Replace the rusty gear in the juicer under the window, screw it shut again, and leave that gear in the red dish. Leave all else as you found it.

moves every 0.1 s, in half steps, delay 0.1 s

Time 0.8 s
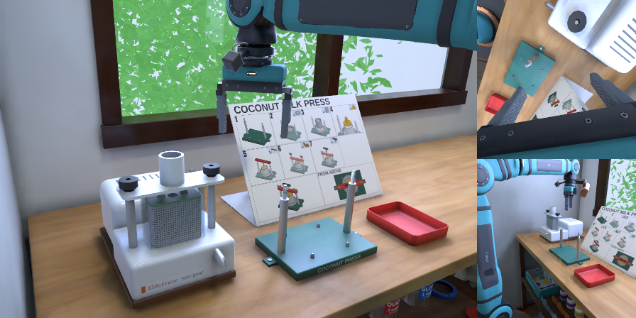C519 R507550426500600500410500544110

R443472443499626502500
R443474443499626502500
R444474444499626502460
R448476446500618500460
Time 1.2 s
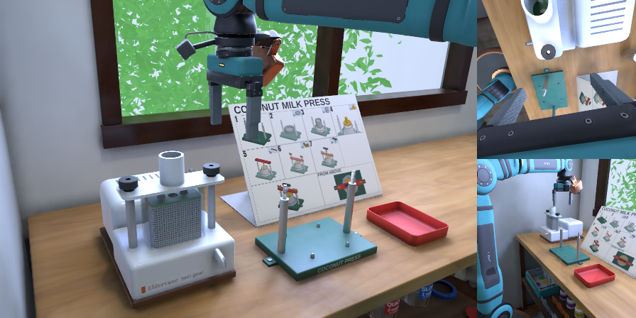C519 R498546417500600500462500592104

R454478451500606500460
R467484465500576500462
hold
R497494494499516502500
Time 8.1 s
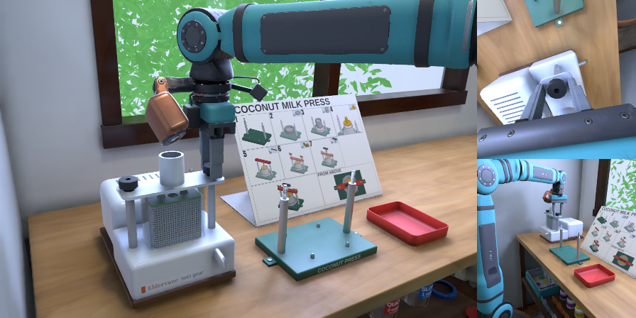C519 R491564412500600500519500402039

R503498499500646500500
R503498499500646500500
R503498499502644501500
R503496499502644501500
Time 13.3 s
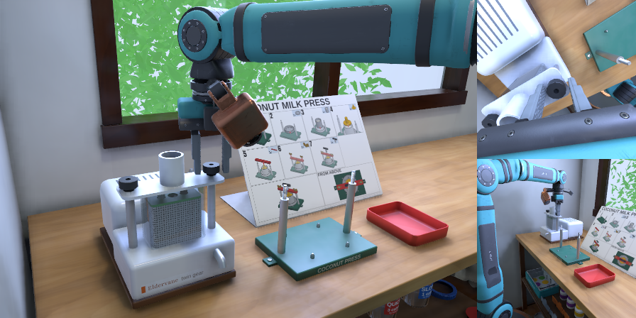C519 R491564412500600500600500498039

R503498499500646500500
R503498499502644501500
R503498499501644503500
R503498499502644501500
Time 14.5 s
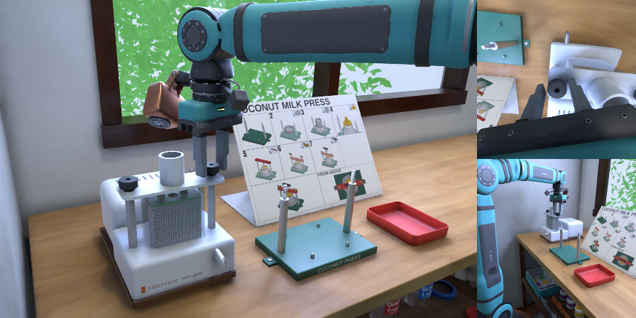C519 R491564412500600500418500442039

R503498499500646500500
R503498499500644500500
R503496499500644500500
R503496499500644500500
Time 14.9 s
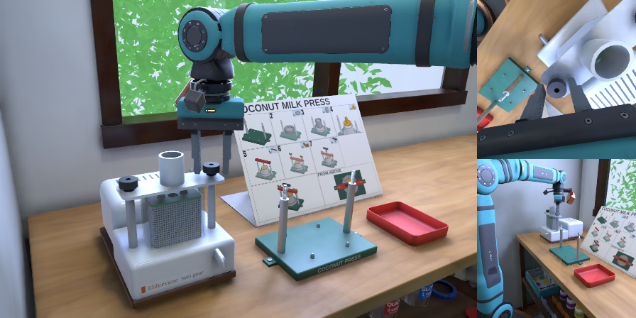C519 R491564412500600500405500532039

R503496499500646500500
R501498498500646500500
R501498498500646500500
R501498498500644500500
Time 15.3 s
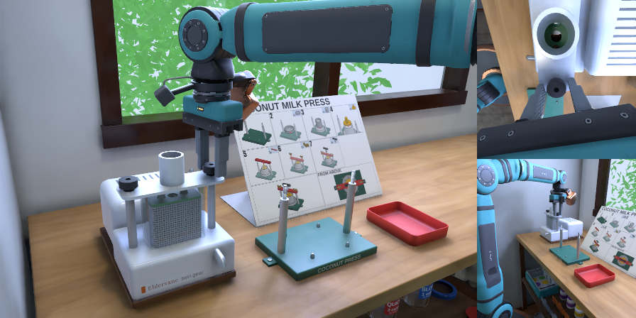C519 R491564412500600500451500587039

R503498499500636500500
R503498499500598500500
R503498499500546500460
R503498499500472500500
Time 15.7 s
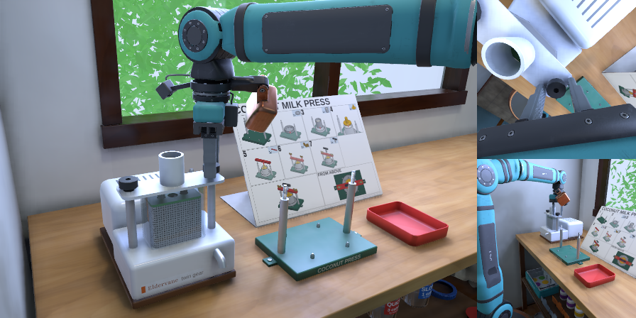C519 R491564412500600500510500599029

R503498499500412500500
R503496499501372498500
R503496499501358498500
R503496499501356498500
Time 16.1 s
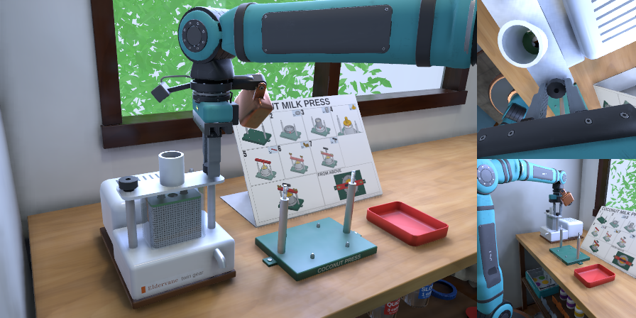C519 R491564412500600500454500589029

R503496499500354500500
R503496499500354500500
R503496499500354500500
R503496499500356500500
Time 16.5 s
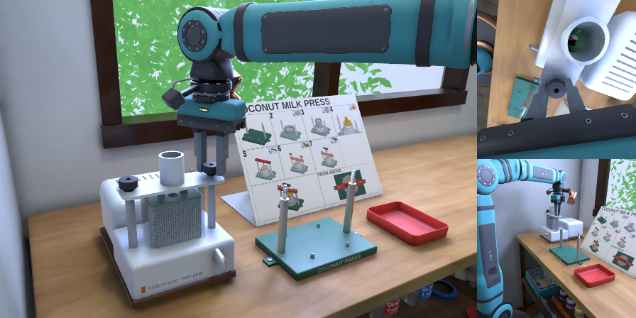C519 R491564412500600500403500526029

R503496499500356500500
R503496499500356500500
R503496499500354500500
R503496499500354500500
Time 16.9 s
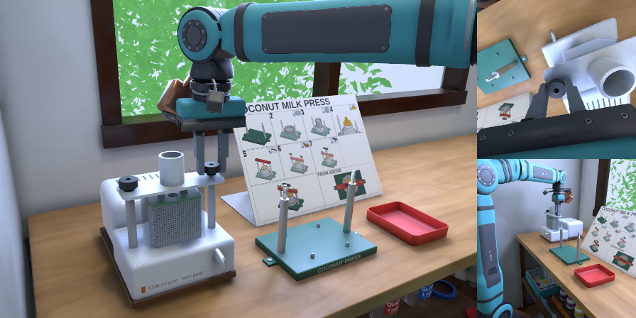C519 R491564412500600500422500437029

R503496499500354500500
R503496499500356500500
R504496500500356500500
R504496500500356500500
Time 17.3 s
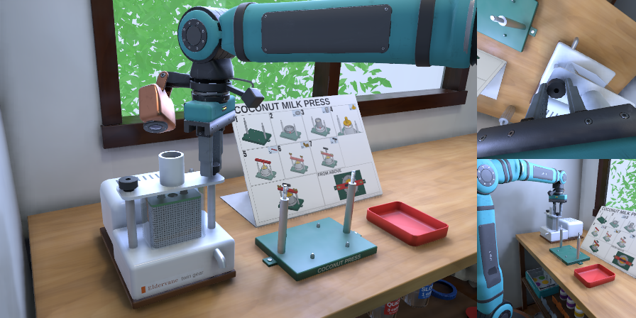C519 R491564412500600500494500400029

R504496500500354500500
R504496500501354498500
R503496499501354498500
R503496499500354500500
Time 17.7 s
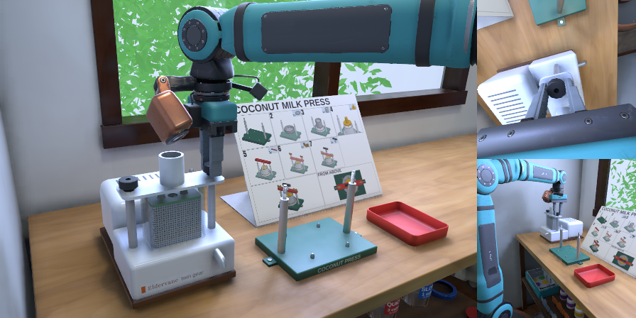C519 R491564412500600500562500422029

R503496499500356500500
R504496500500356500500
R504496500500356500500
R504496500500354500500
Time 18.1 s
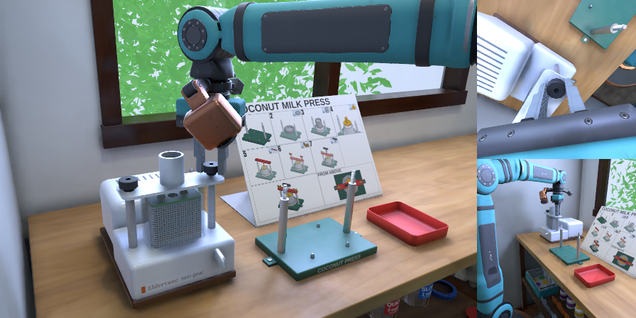C519 R491564412500600500600500493029

R503496499500362500500
R503496499500400500500
hold
hold
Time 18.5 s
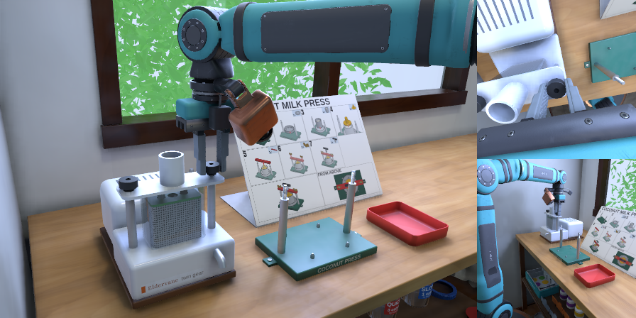C519 R491564412500600500585500553029

hold
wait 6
R503494499500544500510
R503494499500590500500
R503494499502626501500
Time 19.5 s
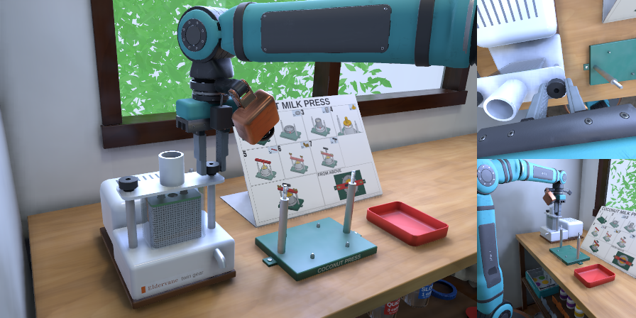C519 R491564412500600500589500545038

R503498499500638500500
R503498499500640500500
R503498499500642500500
R503498499502640501500
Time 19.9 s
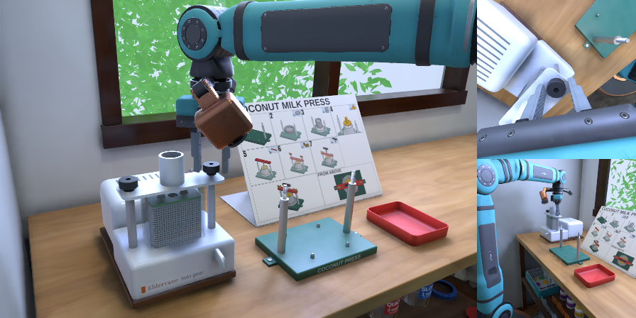C519 R491564412500600500595499469039

R503498499502640501500
R503498499501640503500
R503498499499640502500
R503498499499640502500
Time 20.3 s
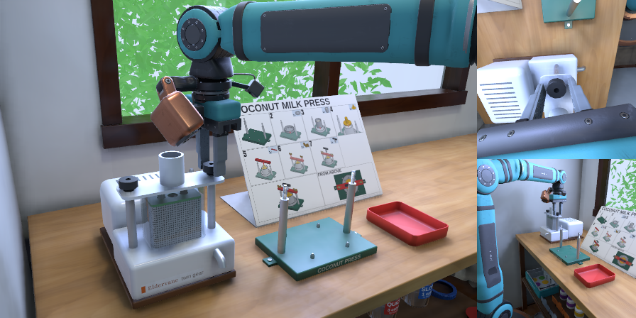C519 R491564412500600500534500406039

R503496499500640500500
R503496499502642501500
R503496499502642501500
R503498499502642501500
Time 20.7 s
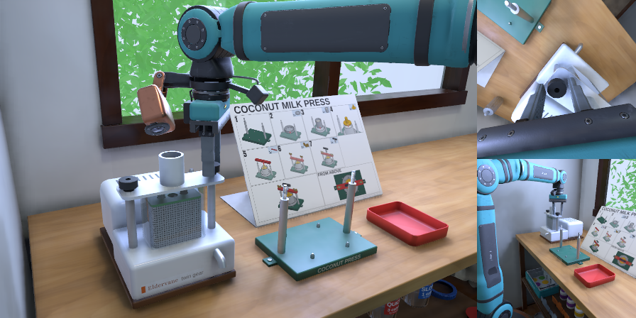C519 R491564412500600500465500406039

R503498499500640500500
R503498499500640500500
R503498499500632500500
R503498499502596501500
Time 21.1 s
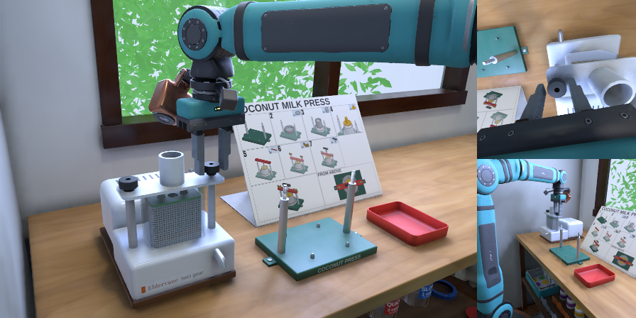C519 R491564412500600500408500461039

R501498498500544500461
R501496498500472500500
R501496498500414500500
R503496499500376500500
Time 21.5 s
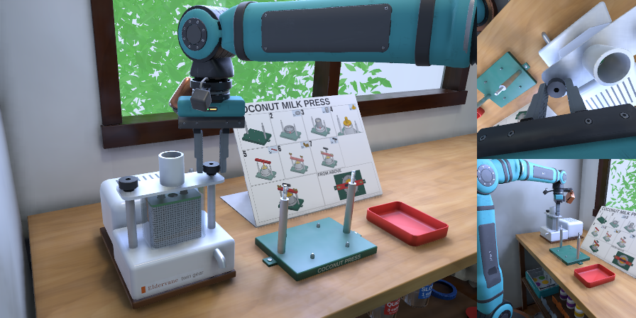C519 R491564412500600500402500480029

R503496499500362500500
R503494499500360500500
R503494499500360500500
R503494499500360500500
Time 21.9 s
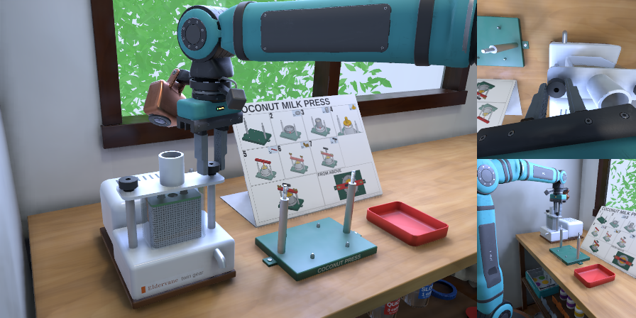C519 R491564412500600500444500417029

R504494500500360500500
R504494500500358500500
R504492500500358500500
R504492500500358500500
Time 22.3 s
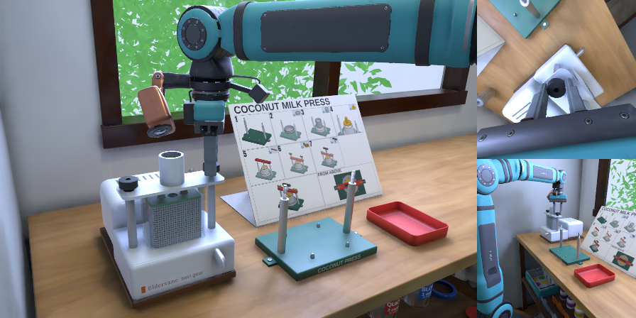C519 R491564412500600500521500402029

R504492500500360500500
R504492500500360500500
R504492500500360500500
R504490500500360500500
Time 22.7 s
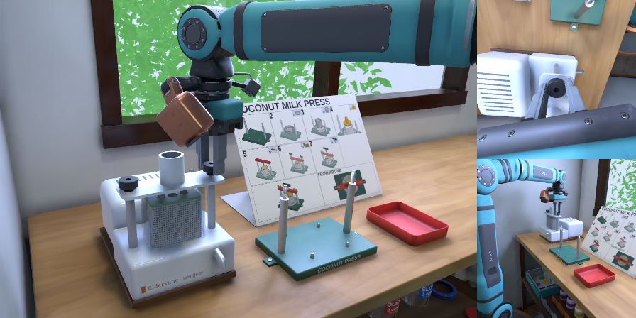C519 R491564411500600500585500448029

R504490500500360500500
R503490499500360500500
R503490499500366500500
R502496501501404498500
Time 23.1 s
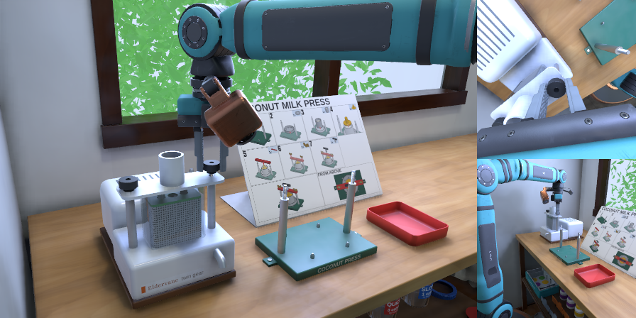C519 R491562412500600500594500534029

R503498499501448498500
R503498499
hold
hold
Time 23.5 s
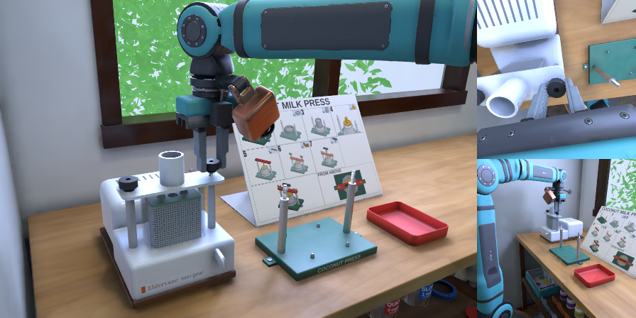C519 R491563412500600500584500555029

R499470502500510500500
R495448509500524500500
R482454524500560500500
R469482540499598502500
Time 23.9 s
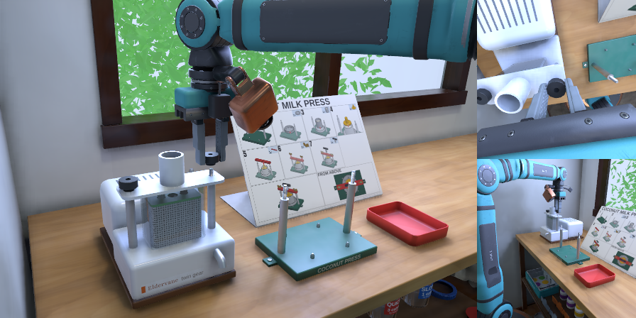C519 R489556414501600500593499538029

R458508550499626502500
R453518556502638501500
R454518557502640501500
R455520555502642501500
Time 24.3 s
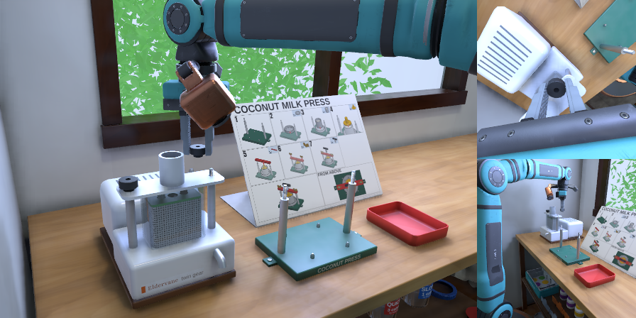C519 R482559422501600500596499471029

R455522555502642501500
R455520555502644501500
R454522557502644501500
R454520557501642503500
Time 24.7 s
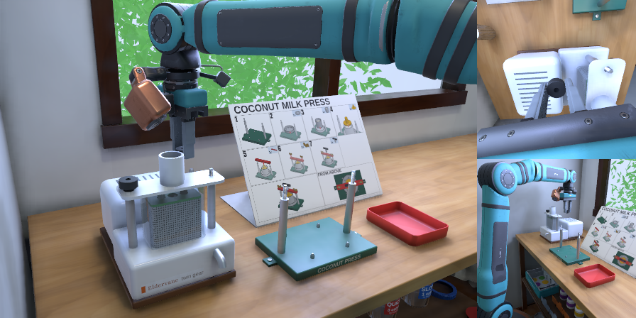C519 R473563432501600500534499406029

R454520557501642503500
R454520554502642501500
R454520554502642501500
R457526552502634501500
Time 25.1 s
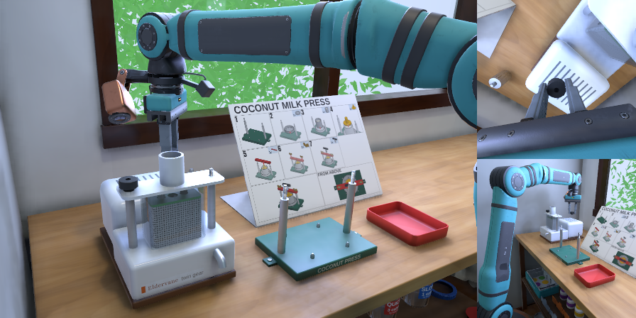C519 R465567442500600500455500411029

R469544540502602501500
R482560524502564501500
R494558510500530500500
R499542502
